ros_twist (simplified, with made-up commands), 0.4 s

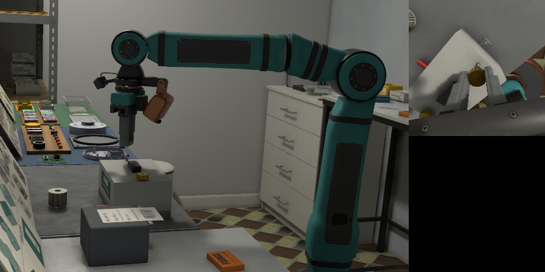R 560 -77 141, 0 0 -100, -45 -89 0, 24. Base. Camera 708 1407 465, -22 -95 -20, -98 21 6

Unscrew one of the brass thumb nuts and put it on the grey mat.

twist: {linear: {x: 0.069, y: 0.009, z: 0.008}, angular: {x: 0.00, y: 0.01, z: -1.60}}
gripper: {position: 0.014}
cmd_vel: {linear: {x: 0.000, y: 0.000}, angular: {z: 0.000}}
